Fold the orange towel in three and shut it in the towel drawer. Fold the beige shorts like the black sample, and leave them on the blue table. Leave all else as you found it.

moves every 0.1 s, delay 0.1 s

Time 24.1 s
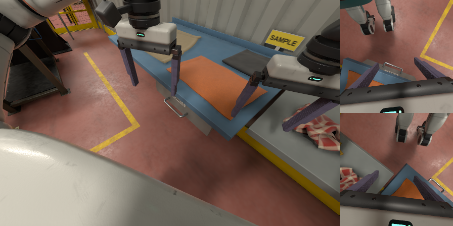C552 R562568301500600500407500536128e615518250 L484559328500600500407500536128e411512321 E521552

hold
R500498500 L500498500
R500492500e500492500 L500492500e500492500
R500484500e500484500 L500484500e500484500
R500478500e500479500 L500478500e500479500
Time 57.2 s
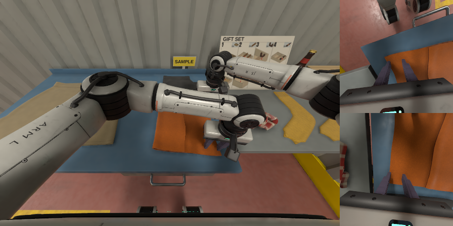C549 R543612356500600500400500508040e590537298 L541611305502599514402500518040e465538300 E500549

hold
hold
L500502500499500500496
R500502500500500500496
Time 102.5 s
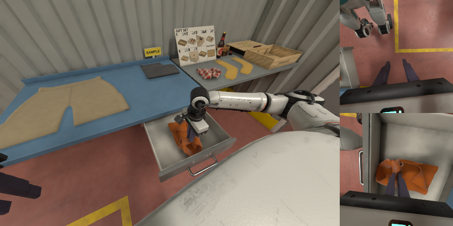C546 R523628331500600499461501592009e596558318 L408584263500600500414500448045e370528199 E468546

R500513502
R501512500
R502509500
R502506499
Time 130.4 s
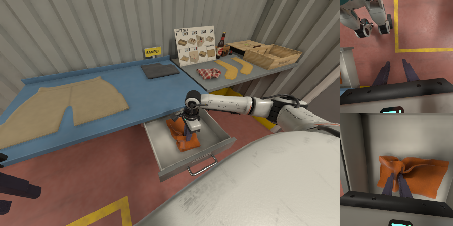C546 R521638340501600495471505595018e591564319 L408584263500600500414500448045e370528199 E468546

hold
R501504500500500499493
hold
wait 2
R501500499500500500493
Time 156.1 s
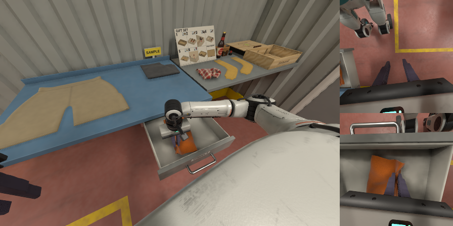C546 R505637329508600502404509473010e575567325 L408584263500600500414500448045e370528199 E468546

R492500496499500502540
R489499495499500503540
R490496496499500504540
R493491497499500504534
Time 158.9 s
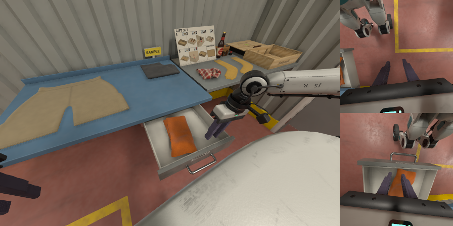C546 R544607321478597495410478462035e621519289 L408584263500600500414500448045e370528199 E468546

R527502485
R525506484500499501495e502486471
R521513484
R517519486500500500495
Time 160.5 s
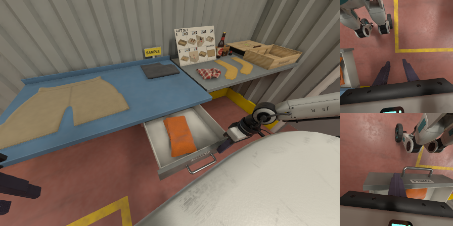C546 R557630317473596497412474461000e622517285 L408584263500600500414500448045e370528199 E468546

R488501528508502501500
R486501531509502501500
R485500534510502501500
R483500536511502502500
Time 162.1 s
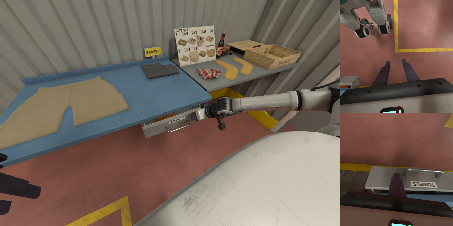C546 R532632373470581550409491460000e611542308 L408584263500600500414500448045e370528199 E468546

R493500516
R494500512
R497499507
hold
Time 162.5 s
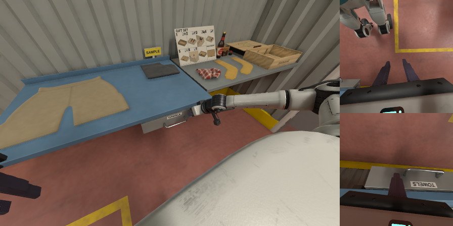C546 R528632380469581551409491459000e608545311 L408584263500600500414500448045e370528199 E468546

hold
R498500504e497497504
R497501506e494500506
R498500505
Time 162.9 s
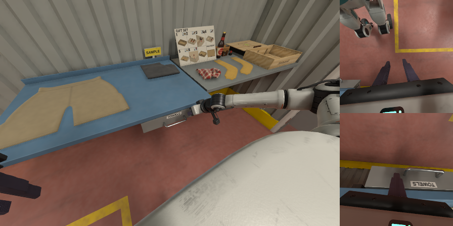C546 R528631381469580551409491459000e607545312 L408584263500600500414500448045e370528199 E468546

hold
hold
R499501502
R498501504
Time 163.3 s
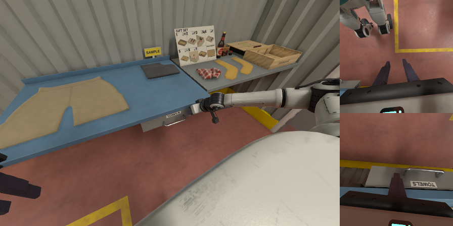C546 R527631383469580551409491459000e606545313 L408584263500600500414500448045e370528199 E468546

R498500504
R499500502
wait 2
R499500502
R499500503
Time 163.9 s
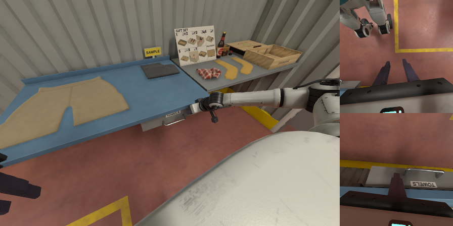C546 R527631384469580551409491459000e606546313 L408584263500600500414500448045e370528199 E468546

R499500503
hold
hold
R502498496499500499500
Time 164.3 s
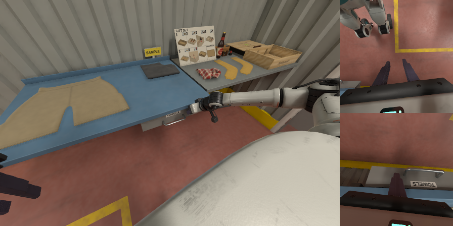C546 R527631384469581550409491459000e605546313 L408584263500600500414500448045e370528199 E468546

R505495488497499497500
R507492481496499497500
R507490478495499497500
R506488476494498496500
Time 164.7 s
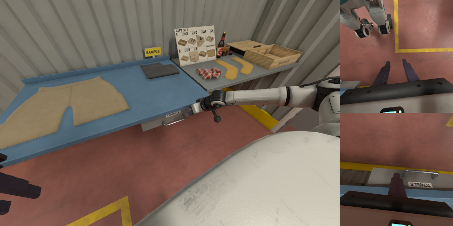C546 R529629378472584546409492459000e607544312 L408584263500600500414500448045e370528199 E468546

R505487477494498495500
R503491486496499497500
hold
hold
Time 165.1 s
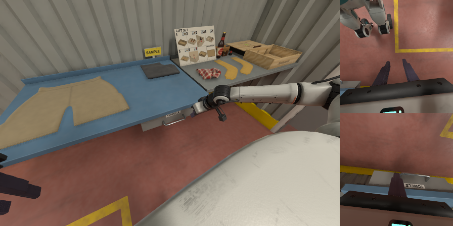C546 R531624370475588540410494457000e610540309 L408584263500600500414500448045e370528199 E468546

R500500500
R500499498499500500540
R501491489497499498540
R501482479495498496540
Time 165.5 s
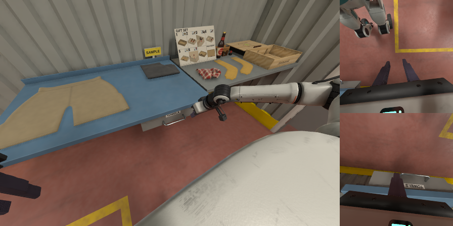C546 R531624369475589539410494457000e610540309 L408584263500600500414500448045e370528199 E468546

R499477474493498495540
R498476474492498494538
R496475476492498494500
R494474476492498494500
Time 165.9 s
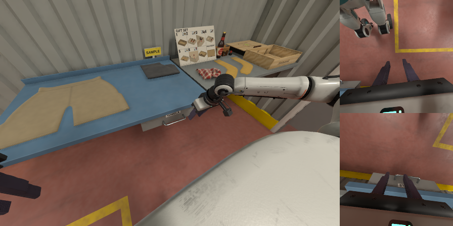C546 R530613358481594529411496455050e611538308 L408584263500600500414500448045e370528199 E468546

R493473477492498494500
R492473478492498495500
R492474479492498495500
R492474480492498495500
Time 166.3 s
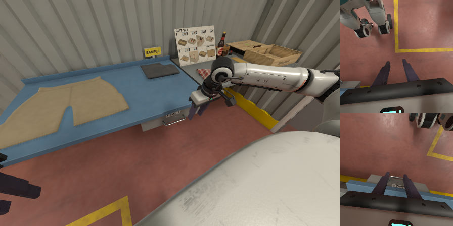C546 R527601348488598518412498452050e607538312 L408584263500600500414500448045e370528199 E468546

R491475482493498495500
R491477483493498495500
R492480485493498495500
R492481486494499496500
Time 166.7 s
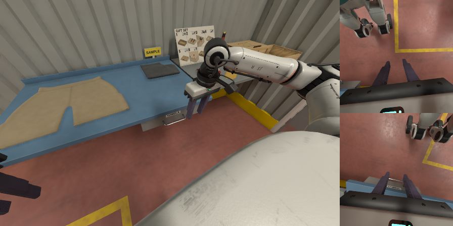C546 R524590340495600507413499450050e600539319 L408584263500600500414500448045e370528199 E468546

R493483488495499497500e486495511
R495487489496499497500
R497492494
hold
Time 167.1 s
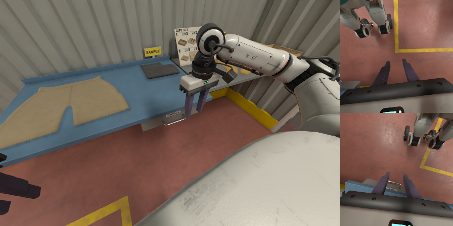C546 R521584335500600501414500449050e593537325 L408583263500600500414500448045e370528199 E468546

hold
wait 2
E503500
E519498
E549494
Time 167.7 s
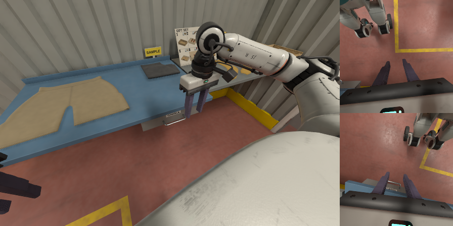C546 R522583335500600500414500449050e593537324 L408583264500600500414500449045e370528200 E469546

E581490
E605487
E611487
E598488
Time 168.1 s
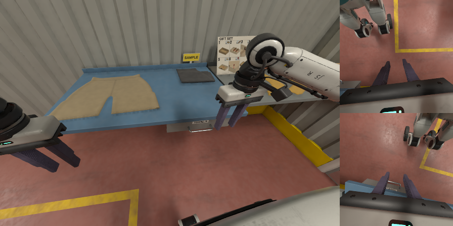C543 R555584320500600500402500482050e619538285 L424584291500600500402500481045e367529244 E489543

E567492
hold
hold
hold
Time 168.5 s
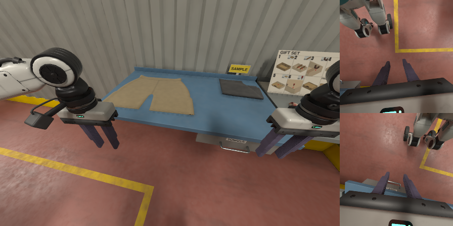C542 R578585299500600500401500510050e629538248 L444585309500600500401500510045e376530280 E505541

hold
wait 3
B501500503
B502500511
B504500522
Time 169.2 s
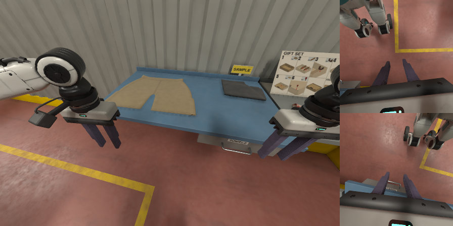C541 R578585298500600500401500511050e629539247 L445585309500600500401500511045e376530281 E506541

R499500500 B507500532
B509500542
R499500501 B510501550
R499500501 L499500499 B511501558
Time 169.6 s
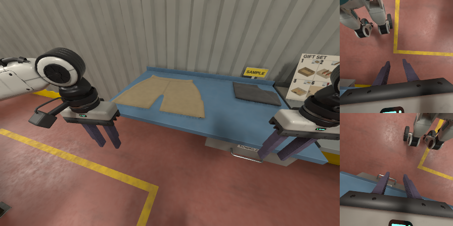C541 R578585298500600500401500511050e629538247 L445585309500600500401500511045e376530281 E506541

R499500501500499500500 B513501565
B514501570
B515501574
B515501577
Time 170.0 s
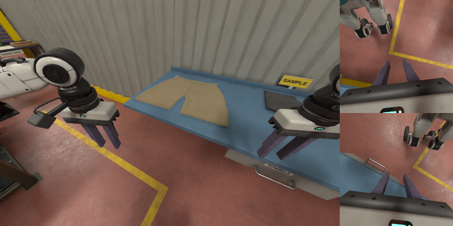C541 R578585299500600500401500510050e629539247 L444585309500600500401500511045e376530281 E506541

B515501578
B515501578
B515501577
B515501574
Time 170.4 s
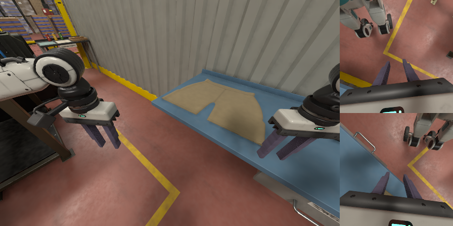C541 R578585299500600500401500510050e629539247 L444585309500600500401500511045e376530281 E506541

B514501569
B513501564
B511500557
B510500550
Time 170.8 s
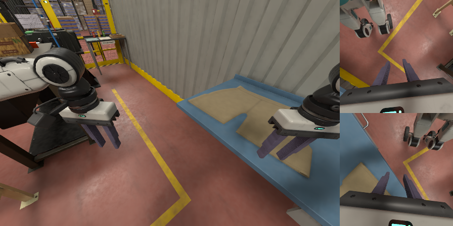C541 R578585299500600500401500510050e629539247 L444585309500600500401500511045e376530281 E506541

R501500499 B508500541
B506501532
B504500522
L501500500 B502500511
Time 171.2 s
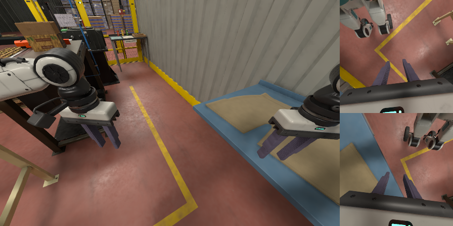C542 R578585299500600500401500510050e629539247 L444585309500600500401500511045e376530281 E506541

R501500499500501500500 B503500503
B510500500
L500500501 B520500500
B531500500
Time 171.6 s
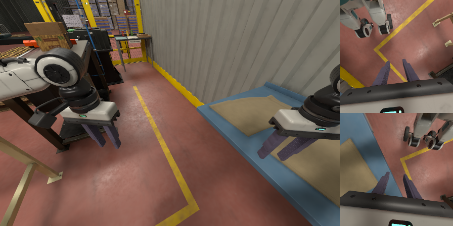C541 R578585299500600500401500511050e629539248 L445585309500600500401500511045e376530282 E506541

B541500500
B549500500
B555500500
B560500500
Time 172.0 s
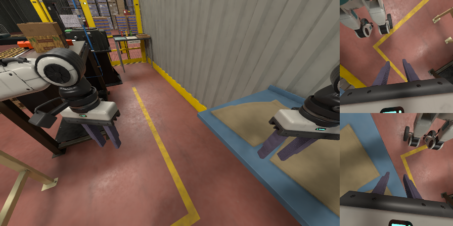C541 R578585298500600500401500511050e629539247 L445585309500600500401500511045e376530282 E506541

B564500500
B566500500
B565500500
B564500500
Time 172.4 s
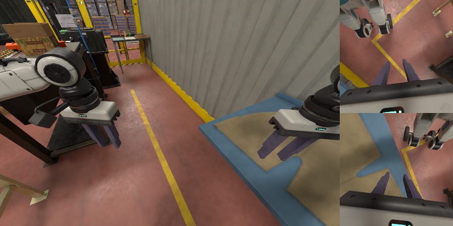C541 R578585298500600500401500511050e629539247 L445585309500600500401500511045e376530281 E506541

B561500501
B556500501
B549500500
B541500499
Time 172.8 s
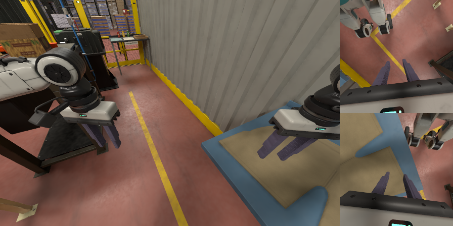C542 R578585298500600500401500511050e629538247 L445585309500600500401500511045e376530281 E506541

B533500500
B523500500
B512500500
B504500499
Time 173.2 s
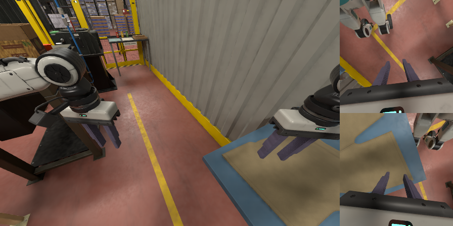C542 R578585298500600500401500511050e629538247 L445585309500600500401500511045e376530281 E506541

B500500495
B500500489
B501500482
B502500475
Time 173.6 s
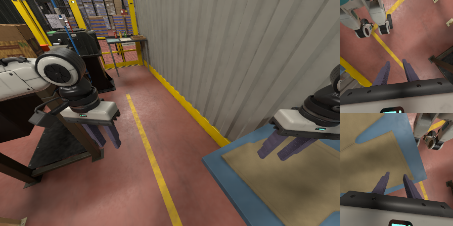C541 R578585298500600500401500511050e629539247 L445585309500600500401500511045e376530281 E506541

B503500469
R501500499 B503500464
B503500458
L501500500 B503500452
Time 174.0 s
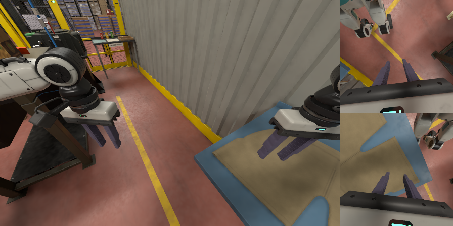C541 R578585298500600500401500511050e629538247 L445585309500600500401500511045e376530281 E506541

B503500447
B503500443
B504500438
B504500434
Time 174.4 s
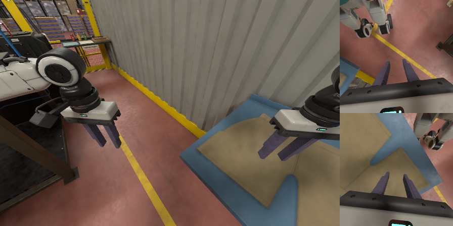C541 R579585298500600500401500511050e629538247 L445585309500600500401500511045e376530282 E506541

B504499430
B505499427
B505500424
L500500501 B505500421
